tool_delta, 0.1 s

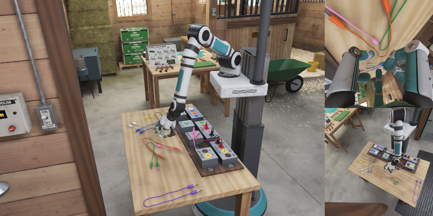R -47 789 1327, -42 85 30, -71 -52 48, 45, tips 0 -31 146, 26 -8 108, 18 24 147, -18 25 147, -26 -8 108. Base. Camera 891, -2 42 91, 100 5 0

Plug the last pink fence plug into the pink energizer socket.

R503483534493502498499t500500500i500500500m500500500r500499500l500500500
